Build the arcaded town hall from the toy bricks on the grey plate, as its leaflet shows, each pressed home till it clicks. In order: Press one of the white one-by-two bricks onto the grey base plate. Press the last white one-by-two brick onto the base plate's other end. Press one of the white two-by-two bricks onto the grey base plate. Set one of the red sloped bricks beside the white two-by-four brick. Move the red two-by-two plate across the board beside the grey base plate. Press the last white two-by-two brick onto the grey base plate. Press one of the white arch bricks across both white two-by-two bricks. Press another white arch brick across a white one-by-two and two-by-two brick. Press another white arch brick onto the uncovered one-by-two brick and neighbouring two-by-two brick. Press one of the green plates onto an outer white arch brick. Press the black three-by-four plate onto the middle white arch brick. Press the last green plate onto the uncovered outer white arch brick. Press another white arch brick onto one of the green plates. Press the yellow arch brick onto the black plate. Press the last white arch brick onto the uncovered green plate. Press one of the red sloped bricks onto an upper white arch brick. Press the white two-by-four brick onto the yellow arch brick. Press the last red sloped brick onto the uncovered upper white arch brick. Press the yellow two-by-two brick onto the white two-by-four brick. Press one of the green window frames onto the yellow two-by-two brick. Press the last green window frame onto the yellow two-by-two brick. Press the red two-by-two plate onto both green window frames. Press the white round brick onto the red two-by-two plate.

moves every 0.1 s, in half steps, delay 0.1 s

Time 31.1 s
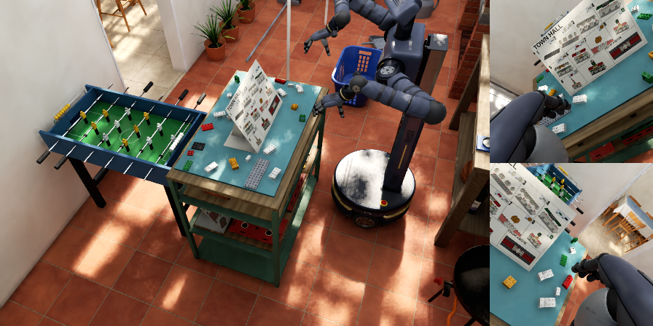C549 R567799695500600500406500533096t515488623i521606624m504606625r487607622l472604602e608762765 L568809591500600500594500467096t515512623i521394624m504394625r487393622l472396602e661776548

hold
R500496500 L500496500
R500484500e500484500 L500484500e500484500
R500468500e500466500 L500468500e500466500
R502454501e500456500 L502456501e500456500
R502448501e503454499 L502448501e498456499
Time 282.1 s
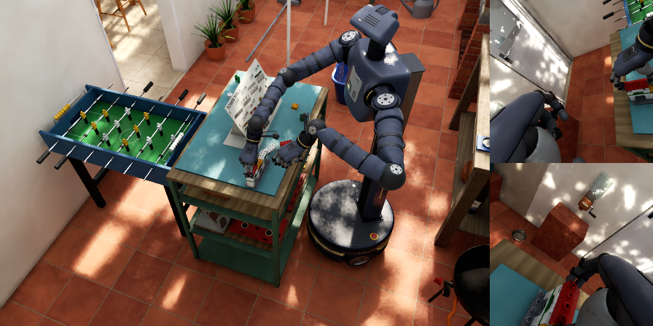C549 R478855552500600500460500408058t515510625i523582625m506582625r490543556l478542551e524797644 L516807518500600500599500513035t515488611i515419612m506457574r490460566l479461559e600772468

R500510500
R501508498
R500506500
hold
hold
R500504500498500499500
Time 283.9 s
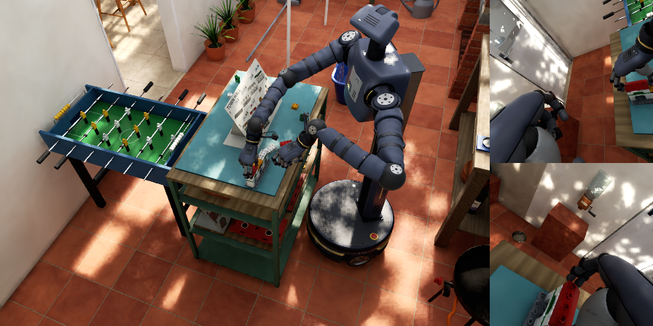C549 R478856552503600498458500409066t515505624i524586625m506586625r490543556l478542551e525798644 L516807518500600500599500513035t515488611i515419612m506457574r490460566l479461559e600772468

R500480500t500496500i500505500m500505500r500499505l500499503
R502476501t500499500r500499504l501498505
R503478504t500501500r500501505l501499504
R503486517
R503494530501498503500r500500503e491494538
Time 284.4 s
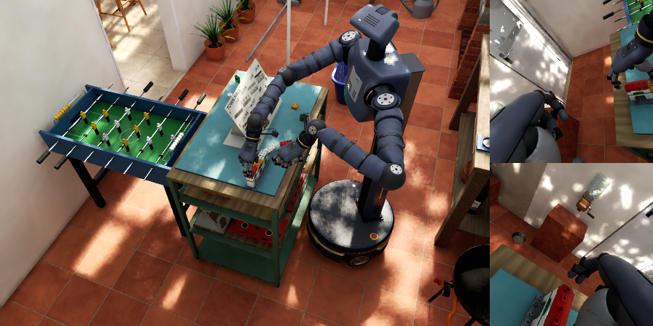C549 R479851552502600498458499409076t515501624i524592626m506592625r490541563l479539558e524796645 L516807518500600500599500513035t515488611i515419612m506457574r490460566l479461559e600772468

R504500537r500500502l500500502
R506500538502500501500l500500501
R507500537502500501500r500499501
R506502534501500503500r500499501
R505510522
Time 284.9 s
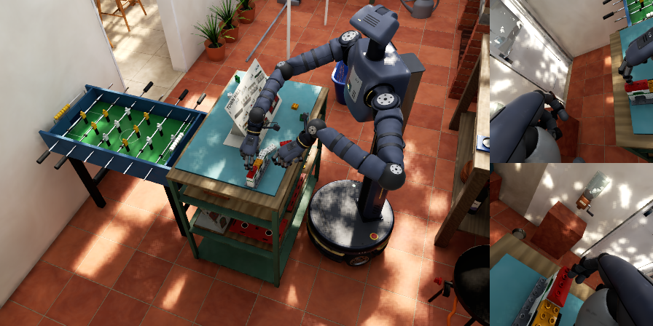C549 R480851562500600499459500409076t515501624i524592626m506592625r490540565l479539559e522796656 L516807518500600500599500513035t515488611i515419612m506457574r490460566l479461559e600772468

R501518507
R499524502
R500528504
R502534510503500499500
R501544512
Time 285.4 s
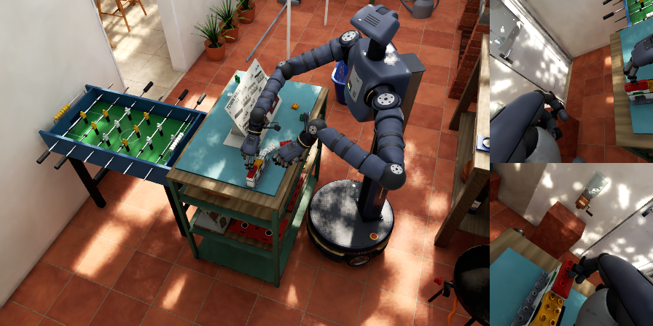C549 R480854564499600497459497409077t515501624i524593625m506592625r490540566l479539559e523798659 L516807518500600500599500513035t515488611i515419612m506457574r490460566l479461559e600772468

R498552513
R498558513
R498558510i499496501
Ri499494502
Ri498492502
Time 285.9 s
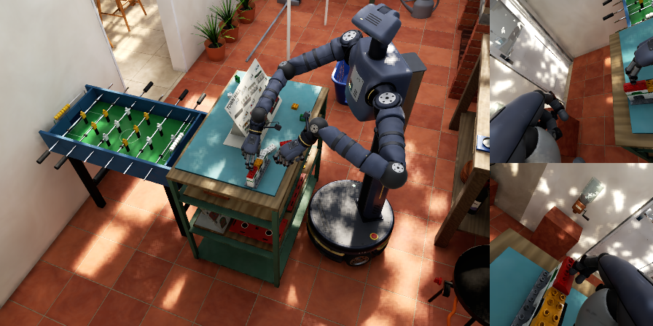C549 R480856566497600492459492409079t515501624i525597624m506592625r490540566l479539559e524801662 L517806519500600500599500513035t515488611i515419612m506457574r490460566l479461559e600772468

Ri498491502
R498548504i498490502
R499520497i498489502
R499488488e487468472
R498474486i499488502e485460475
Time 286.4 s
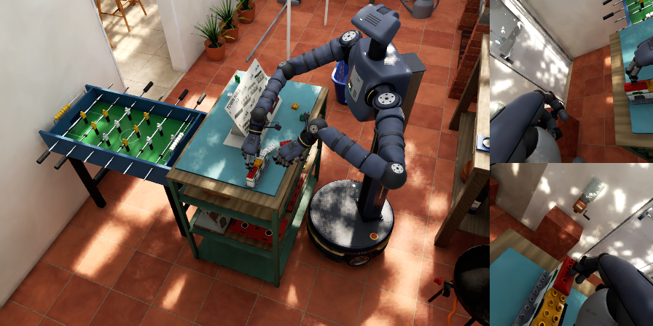C549 R481855565498600494459494409077t515501624i523595625m506592625r490540566l479539559e524801662 L516807518500600500599500513035t515488611i515419612m506457574r490460566l479461559e600772468

R499464493i499491501e491470487
R504460502i500502500e494478495
R505462504i501506499
R501478503i501507499
hold
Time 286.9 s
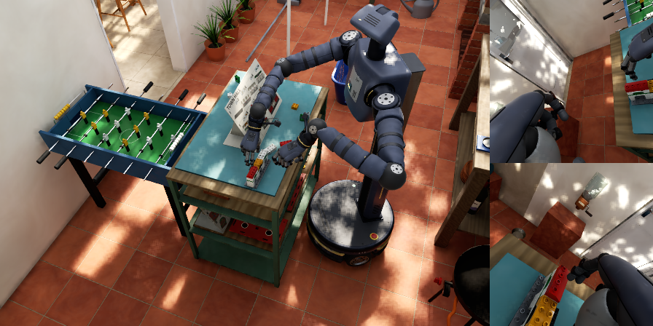C549 R481846564500600500459500409074t515501624i523589626m506592625r490540566l479539559e521794659 L516807518500600500599500513035t515488611i515419612m506457574r490460566l479461559e600772468

hold
hold
R503484504500512500500t500504500i500497500m500496500
R505466509500526500500t500505500i500491500m500495500
R510456520500540500500t500505500i500496500m500495500
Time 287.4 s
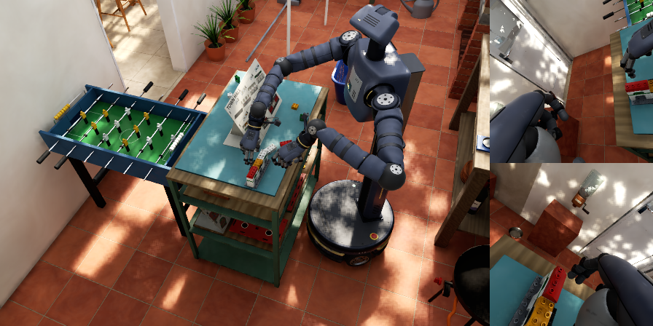C549 R480844564500600500453500412072t515503624i523590626m506590625r490540566l479539559e521793660 L516807518500600500599500513035t515488611i515419612m506457574r490460566l479461559e600772468

R517454535500552500500t500505500i500496500m500495500
R524462547500558500500t500505500i500497500m500495500
R531478557500560500500t500501500i500501500m500499500
R532494562500560500500t500507500i500497500m500497500r500500499e503502535
R532506562501560498500t500502500i500499500m500499500r500501500
